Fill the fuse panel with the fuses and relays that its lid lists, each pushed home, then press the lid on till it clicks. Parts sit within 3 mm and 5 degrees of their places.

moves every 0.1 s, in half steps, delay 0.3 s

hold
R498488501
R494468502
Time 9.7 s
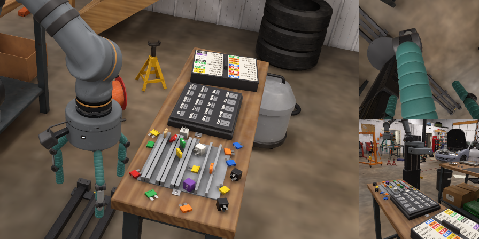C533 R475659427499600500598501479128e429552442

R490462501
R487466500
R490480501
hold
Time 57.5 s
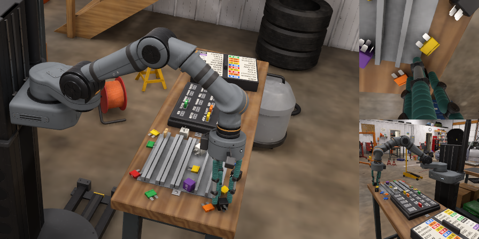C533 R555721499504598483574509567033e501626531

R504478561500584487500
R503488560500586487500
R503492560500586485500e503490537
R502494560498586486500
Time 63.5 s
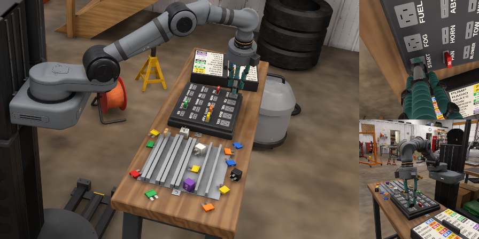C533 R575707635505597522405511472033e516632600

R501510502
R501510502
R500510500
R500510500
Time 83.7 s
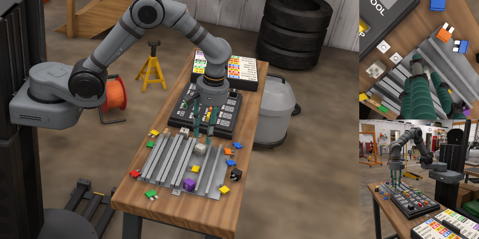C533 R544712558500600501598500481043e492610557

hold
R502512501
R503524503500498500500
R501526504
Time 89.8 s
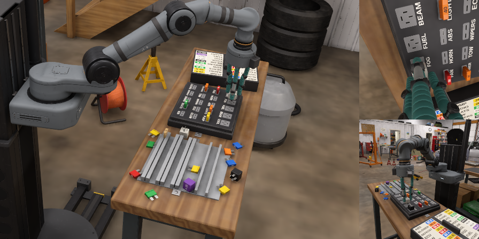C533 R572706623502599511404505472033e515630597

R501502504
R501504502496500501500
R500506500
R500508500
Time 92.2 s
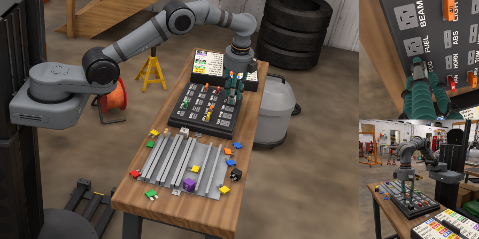C533 R572711623504599510404507471035e514629597

R500482500
R498464492500502500504
R486456462498504501500
R474462428498508501500
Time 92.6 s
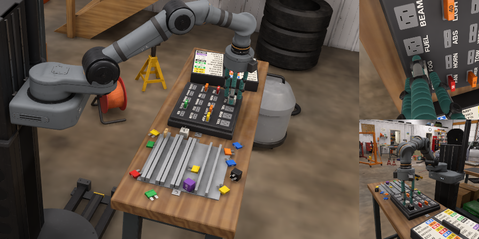C533 R572711623504599510404507471040e514629597

R466478402499510502500e466454431
R460492389499512502500e467458424
R459504387497512503500
R458508389497512503500
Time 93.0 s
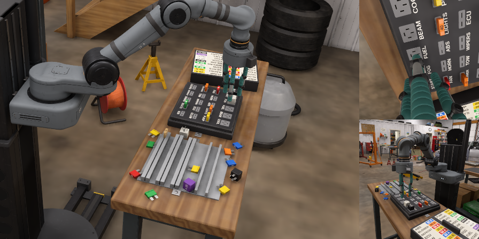C533 R569702613505600509403507475044e510623592

R459508391497512505500
R460508389497512505500
R461510386497512503500
R460510389497512503500
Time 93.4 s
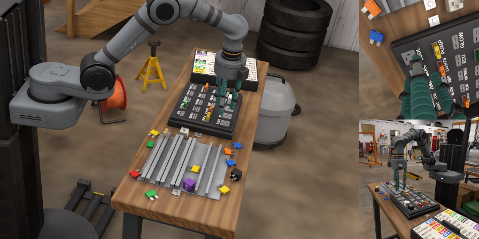C533 R560703589504600507401505484044e501614577

R460508389497512503500
R460508389497512503500
R460510389497512503500
R460510389497512503500
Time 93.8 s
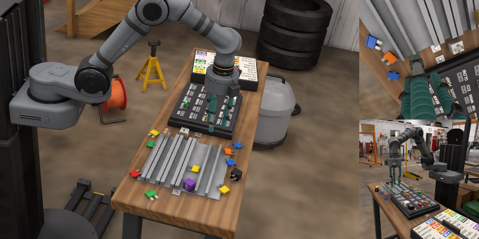C533 R551705564502600505400503493044e495610563

R462508388496512501500
R460508389496512501500
R460510389496512501500
R461514391497512503500
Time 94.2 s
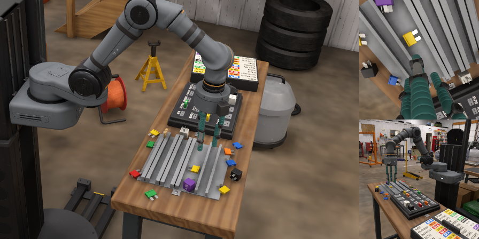C533 R542707540501600503400501502044e489608551

R467518404499512502500
R472520423498508501500
R482520449496504501500
R491518476498504501500
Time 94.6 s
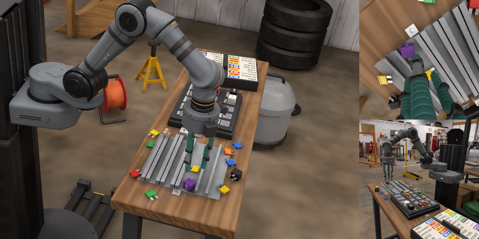C533 R533709516500600502401500511044e485609539

R497510490
hold
R500500500
hold
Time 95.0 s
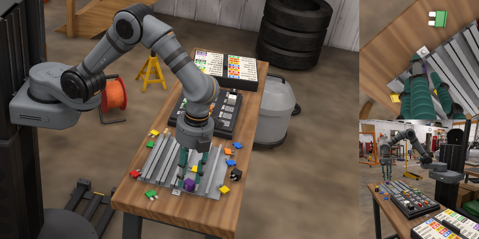C533 R530714506500600501401500515044e485611532

R501502502
R500512500
R499524498500498500500
R499526498e505510488
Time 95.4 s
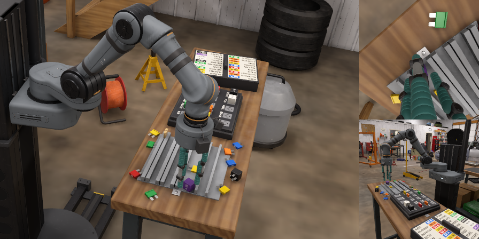C533 R530714506500600501401500515044e485611532

R499520498
R498510501
hold
hold
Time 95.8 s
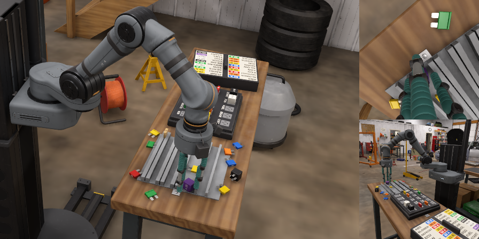C533 R530718506500600501401500514044e486613530

R500500500500500500487
hold
hold
hold
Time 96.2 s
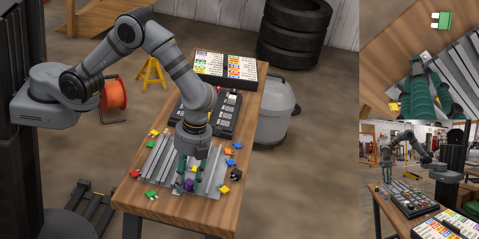C533 R530719506500600501401500514044e486613530

hold
hold
hold
hold
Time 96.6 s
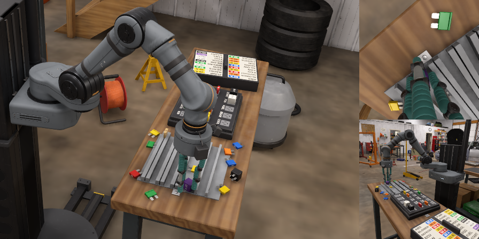C533 R530719506500600501401500514033e486613530

R500482500
R502464506498500501500
R511454530492494502500
R523454562487488504500
R532464593481482506500
R538478612478480509500
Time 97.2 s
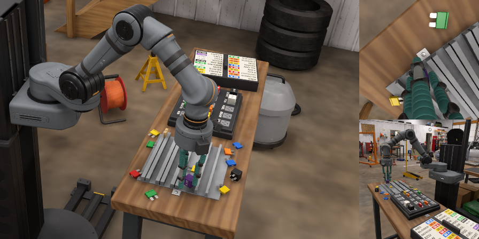C533 R530714507500600499401500514033e485612531

R540490618476478509500
R540498618476478511500
R539500616478480511500
R541498615478480511500
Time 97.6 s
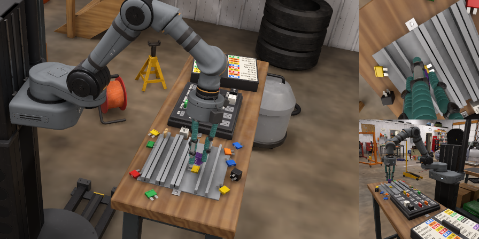C533 R537707528496599484400496501033e487608548

R539500616479478513500
R538506612479480513500
R533516595483484512500
R523524570486488508500
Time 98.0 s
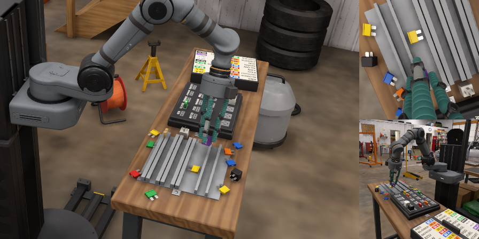C533 R546707553492594467402486486033e497611569

R512528534493492504500
R505526511
R501516504502500499500
R500504508504500499500
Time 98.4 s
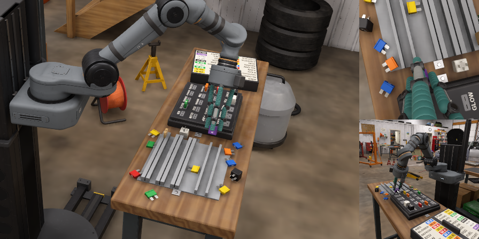C533 R552711571489588454405476478033e508620589

R502492514516500497500
R502484514527500494500
R505482517533500492500
R504484522535500491500
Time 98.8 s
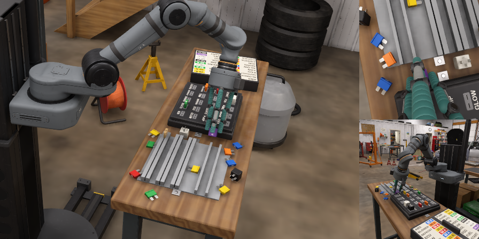C533 R553713572489588455406476477034e510622591

R506490525535500491500
R506492525533500492500
R506480519522500496500
R508466519510500497490
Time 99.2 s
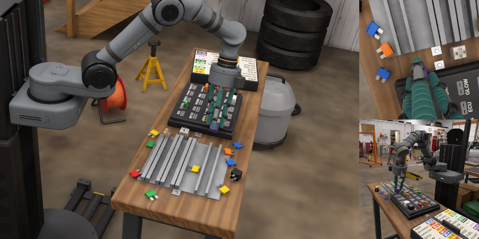C533 R553710576494597478404488473034e505617582

R520466546
R536474577
R548488596
R550498602
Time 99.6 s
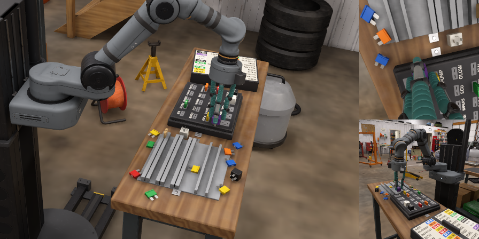C533 R555705581498600491404495472033e501613578

R545506593
R535510575
R525512549
R514512527
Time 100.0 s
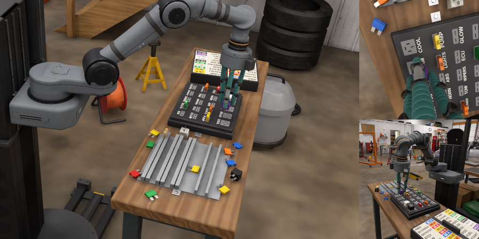C533 R564703599497599490404494472033e509622591

R507508510
hold
hold
hold
